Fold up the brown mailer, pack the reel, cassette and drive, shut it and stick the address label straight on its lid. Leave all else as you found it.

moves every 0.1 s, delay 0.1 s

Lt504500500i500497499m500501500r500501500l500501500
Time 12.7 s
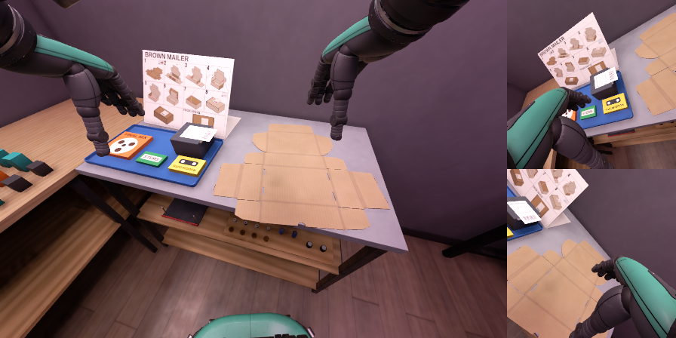C546 R530533318500600501494499600096t515488623i521606624m504606625r487607622l472604602e610514273 L444539312500600499506499400096t515512623i521394624m504394625r487393622l472396602e378526248 E497535

Lt516492500i501494497m500514501r500509502l499508504
Lt516483502i502494497r499514503l496512506
Lt512470503i503494498m498512502r496514502l497512505
Lt506469501m499514500r496514501l497513504
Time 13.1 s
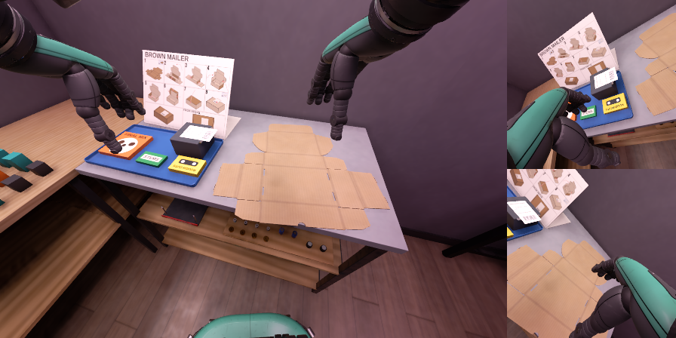C546 R530533318500600501494499600096t515488623i521606624m504606625r487607622l472604602e610514273 L444539312500600499506499400086t530500625i522392623m504406626r487404624l469405607e378526248 E497535

Lt504466496i501494498m500514499r498514500l498513503
Lt505467492i500495497m501514498r500514500l499513502
Lt504469488i500495497m501513497r502513499l500513501
Lt502471484i501495497m501513497r502513498l502512501
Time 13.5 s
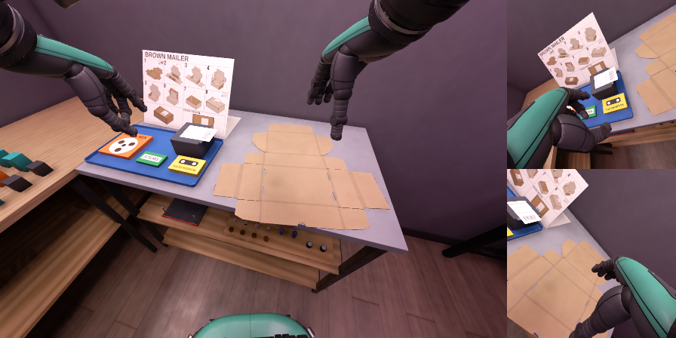C546 R530533318500600501494499600096t515488623i521606624m504606625r487607622l472604602e610514273 L444539312500600499506499400039t536458621i524386621m504423625r484422624l467422611e378526248 E497535

Lt500473481m501513496r502513497l503511500
Lt498476479i501494497m501512495r502513497l504511499
Lt497481479m500512494r502512496l504511498
Li500495497m500511494r502512495l504511498
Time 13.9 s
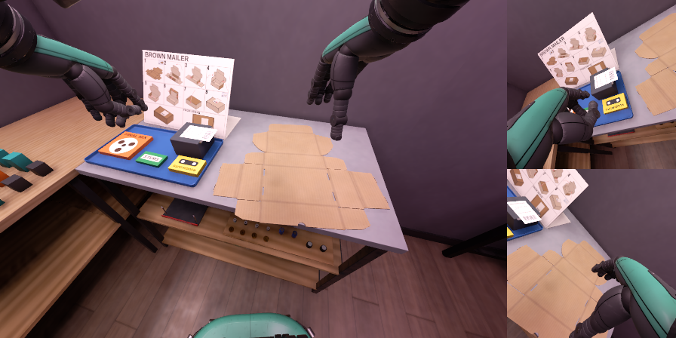C546 R530533318500600501494499600096t515488623i521606624m504606625r487607622l472604602e610514273 L444539312500600499506499400000t537425598i525382619m505439620r487438621l471437611e378526248 E497535

Rt504500500i500503499m500499500r500499500l500499500 Lt501496492i500495497m500511493r501512494l504510497
Rt516508500i501506497m500486501r500491501l500492504 Lt505499496i500495497m500510493r501511494l504510496
Rt516517502i502506497r499486503l497488506 Lt504500498m500510492r501511493l503510496
Rt512530503i503506498m499488502r496486502l497488505 Lt503500499i500495497m501509492r502510493l504509495
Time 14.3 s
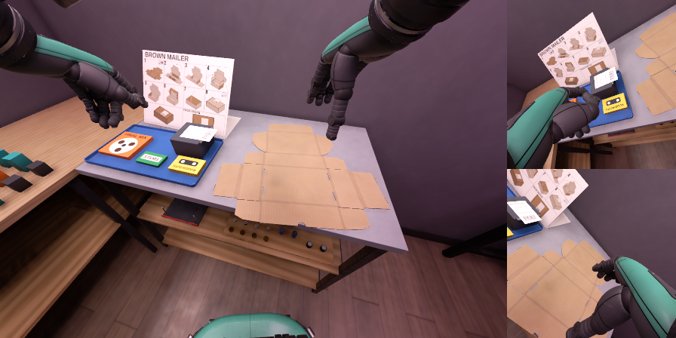C546 R530533318500600501494499600095t525493624i522608623m504598626r487601622l472600605e610514273 L444539312500600499506499400000t540417586i525376615m504453611r488453613l476450607e378526248 E497535

Rt506531501m499486500r496486501l497488504 Lt503499498i500495496m501508491r502510492l506509495
Rt505534496i501506498m500486499r498486500l498487503 Lt503499498i501495496m500508491r502509492l507508495
Rt505533491i500505497m501486498r501486500l499487502 Lt503499497i501495496m500507490r502508491l507508494
Rt504531487i500505497m501487497r502487499l499487502 Lt504500497m500506490r501508491l507508494
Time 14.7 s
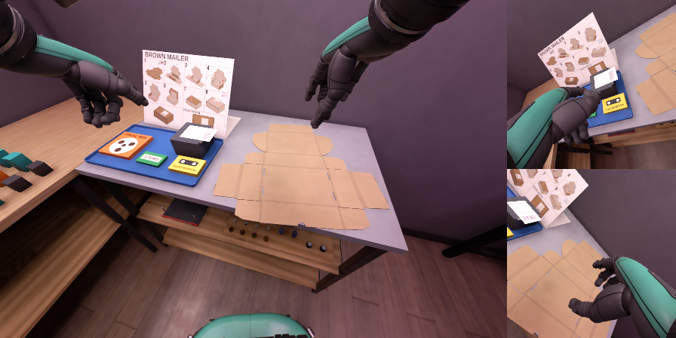C546 R530533318500600501494499600051t535531624i524615620m503581626r484582624l468583610e610514273 L444539312500600499506499400000t543416583i525374613m505464600r491466603l474459603e378526248 E497535

Rt502529484i500505497m501487497r502487498l501488501 Lt504500497i500495496m500506490r501507491l508505495
Rt500526481m500487496r502487497l503488500 Lt504501498i500495496m500503492r500506491l507501497
Rt498523479i501506497m500488495r501487496l504489499 Lt496502503m500501494l505500497
Rt497519480m500488495r501488496l504489498 Lt497500502i501495496m500500495r500501495l504500497
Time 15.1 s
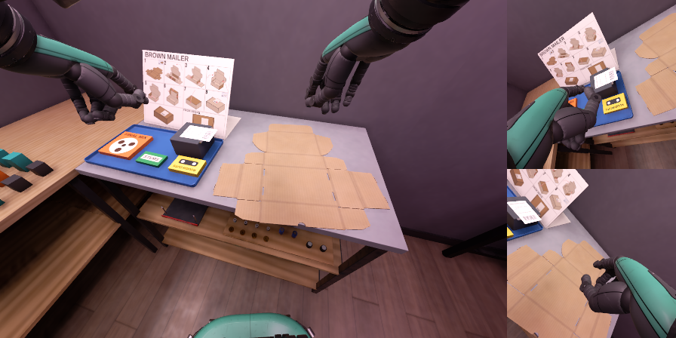C546 R530533318500600501494499600007t538568604i524616620m504564622r486565621l469567611e610514273 L444539312500600499506499400000t548416580i525370610m505470587r492474592l481467596e378526248 E497535

Ri501505497m501489494r502488495l504489498 Lt497500502i501495496m500499496r500500496l504500497
Rt501505492i500505496m501489493r502489494l504490497 Lt497500502i501495496m500499496r500500496l504500497
R500496499t505502496i500505497m500490493r502489494l504490496e499501502 L500496499i500496495m500499496r500500496l504500497
R500487498501500500500t503500498m500490492r501489493l504490496e497501505 L500487498501500500500t497501502i500496495m500499496r500500496l504500497e504501506
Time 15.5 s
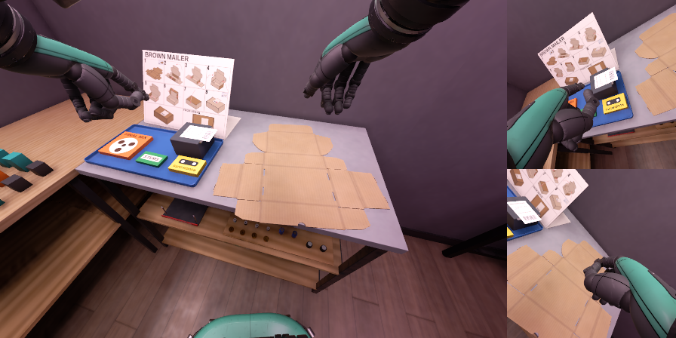C546 R530533318500600501494499600000t537583587i524620617m505550614r488550615l476554608e610514273 L444539312500600499506499400000t543416583i526364606m505469582r492474587l482468593e378526248 E497535

R500478498t503500499i501505497m500491492r501490493l504490496e494499506 L500478498t497501502i500495495m500498497r500500496l504500497e507503511
R500475499t503500498i501505497m500492492r501490492l506491495e493495506 L500475499i501494494m500498497r500500496l504500497e510501513
R500477500i501505496m500492491r501491492l507491495e494491503 L500477500t497500501i501496495m500498496r500500496l504500496e509495508
R500482501t503501498i500505496m500493491r501492491l507492494e495490500 L500483501t498500501m500498496r500499496e508495505
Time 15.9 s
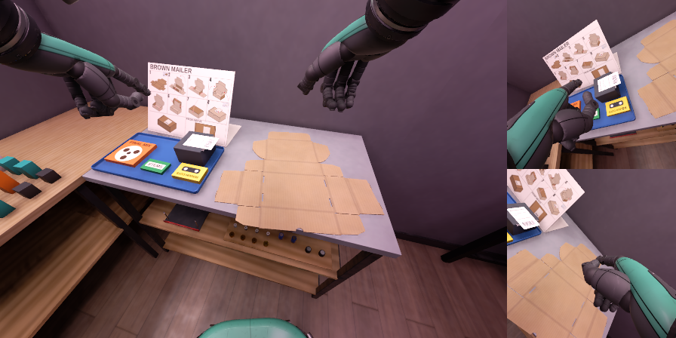C544 R530531321500600502494498600000t543583584i525626614m505538603r490537605l474543604e608521278 L444537315501600500506500400000t539417586i526358599m505467577r492474582l482469590e381534254 E497535

R500491501499500500500t503501497i500505496m501493490r501492491l507493494e497493499 L500491501499500500500m500498496r499499496l504500496e507498502
R500498502t503501498m501494490r501493491e498499500 L500498501m500498497r499499496l504500496e506503503
Ri501505496m500496492r501495492l506500498 Lr499499496l504500496
Rt497498503i501505496m500499494r501497494l505500497 Lr500499496l504500496
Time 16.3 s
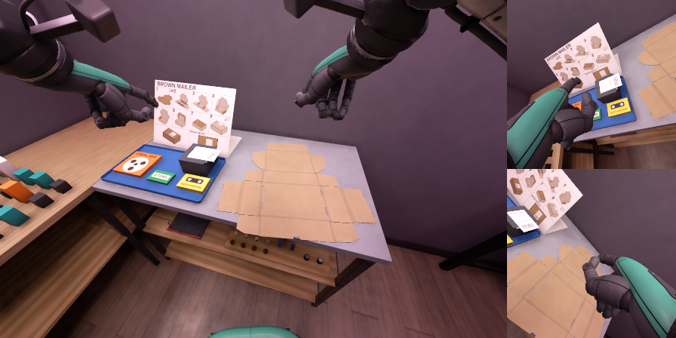C542 R530536325500600500495500600000t546585581i525630611m506529589r491527593l480534598e606526282 L443542318501600499506499400000t538417586i527357597m505464572r491472576l482469586e383541259 E497535

Rt497499502m500500496r500499495 Lr500499496l504500496
Rt497499502i500505496m500501496r500500495l504500497 Lr500498496l504500496
Rt497499502i500504496m500501496r500500496l504500497 Lr499498497l504500496 B499500496
Ri500504495m500501496r500500496l504500497 Lr499498497l504500496 B497500485
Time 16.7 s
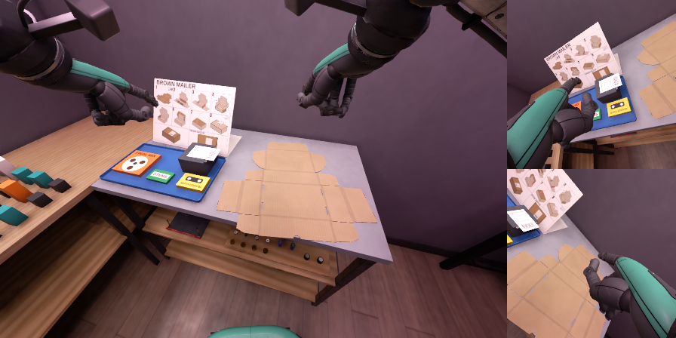C543 R530536325500600501495499600000t543584584i526634607m506530585r492526587l481533595e606526281 L443542318501600499506499400000t538417586i527357597m505464572r492470572l483469582e383541259 E497535

Rt497500501i500504495m500501496r500500496l504500497 Lr499498497l503500496 B494500467
Rt497500501m500501497r500500496l504500496 Lr500498497l503500496 B490501450
Rt497500501i501504496m500502497r500501496l504500496 Lr500499498l503500496 B488501438
Ri501504496m500502497r500501496l505500496 Ll502500496 B487501433
